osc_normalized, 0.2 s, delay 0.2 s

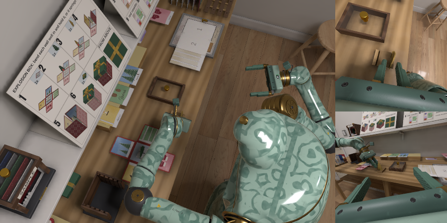R 249 -402 942, 88 47 -7, 48 -87 12, 110. L 460 -154 854, 5 -59 -80, -100 -9 0, 24. Base. Camera 272 429 2077, 18 -43 -88, -91 -42 2

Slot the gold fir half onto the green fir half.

[0.000, 0.000, 0.000, 0.000, 0.000, 0.000, -1.00, 0.003, -0.002, 0.000, 0.000, 0.000, 0.000, 0.56, 0.000, 0.000, 0.000]
